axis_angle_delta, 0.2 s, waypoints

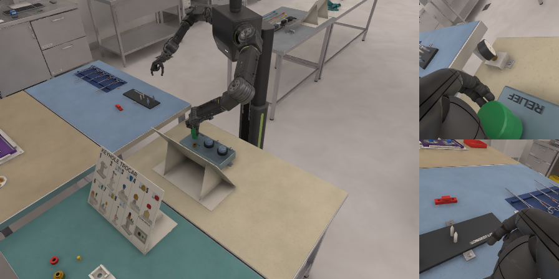R 439 -331 221, 22 41 -88, 88 -47 0, 32, tips 13 8 104, 13 70 105, 5 37 62, -8 34 55, -18 33 50. L 376 186 98, 0 2 -100, 1 100 2, 53, tips 12 -6 105, 20 -72 105, 5 -72 105, -8 -34 54, -18 -33 48. Base. Camera 799 1450 1154, -29 -71 -64, -92 39 -2

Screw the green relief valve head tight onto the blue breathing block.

right position: 0.0 0.0 0.0; thumb: 0.0 0.0 0.0; index: 0.0 0.1 0.0; middle: 0.0 0.0 0.0; ring: 0.0 0.0 0.0; little: 0.0 0.0 -0.1
left position: 0.0 -0.1 0.1; rotation: -0.05 -0.01 1.00 20.2; gripper: 5.2; thumb: 0.0 0.0 0.0; index: 0.0 0.0 0.0; ring: 0.0 0.0 0.1; little: 0.1 0.0 0.1
base: 0.0 0.0 0.0
